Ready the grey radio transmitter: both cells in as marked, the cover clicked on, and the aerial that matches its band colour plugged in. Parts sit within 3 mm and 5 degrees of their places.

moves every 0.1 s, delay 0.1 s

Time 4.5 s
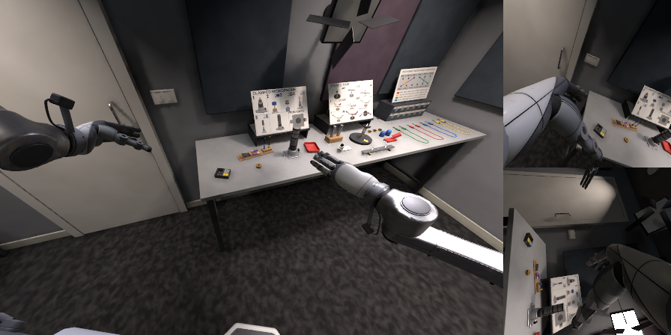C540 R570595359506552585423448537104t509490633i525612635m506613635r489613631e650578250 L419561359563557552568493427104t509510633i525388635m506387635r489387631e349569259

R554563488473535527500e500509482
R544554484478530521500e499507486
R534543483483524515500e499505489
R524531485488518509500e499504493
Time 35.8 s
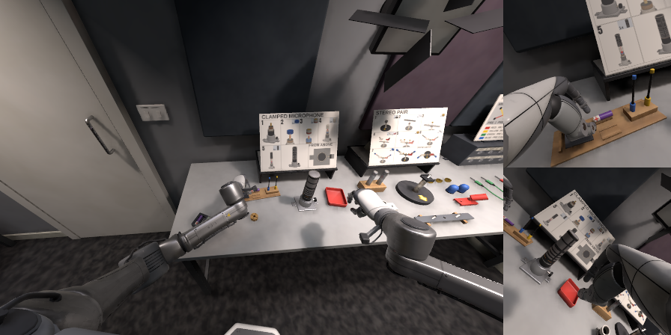C540 R595627350513588546486455588007t516534635i517566635m506547581r489544572e650582239 L497659398536590525520519404011t515469634i516430636m507453580r489456571e423628296

L513503511e515495512
L513507511e516495511
L510512509e516498507
L506514504e512501502
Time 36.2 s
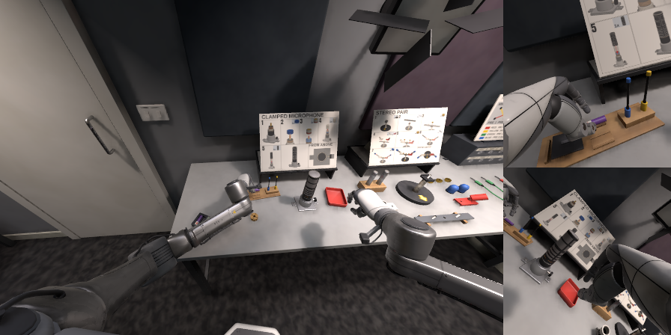C540 R595627350513588546486455588007t516534635i517566635m506547581r489544572e650582239 L502662403536590525520519404011t515469634i516430636m507453580r489456571e428627300

L501513501e508502499
L499510499e505501499
L499506499e504501499
Le502500500
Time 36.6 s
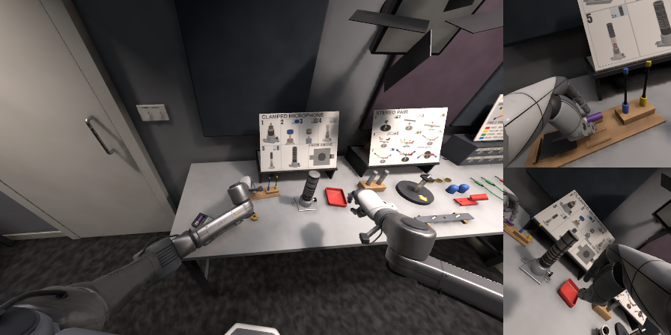C540 R595627350513588547486455588007t516534635i517566635m506547581r489544572e650582239 L503667404536590525520519404010t516468634i516430636m507453580r489456571e431628300

L499503500500499500500
hold
Lt500502501
hold
